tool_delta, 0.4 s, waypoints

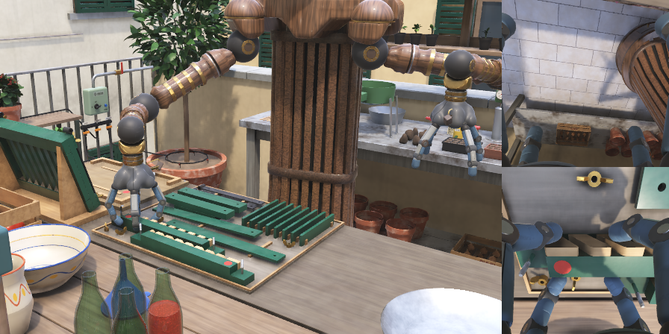R -346 683 1580, 0 100 0, 17 0 -99, 82, tips 0 -51 179, 51 0 179, 0 51 179, -51 0 179. L 592 484 1583, 0 100 0, -95 0 -31, 195, tips 0 110 179, 110 0 179, 0 -110 179, -110 0 179. Base. Camera 728, 0 31 95, 100 -1 0

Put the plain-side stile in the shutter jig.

R500500500500500500490t500506500i495500500m500493500r507500500 L500500500 B500500500
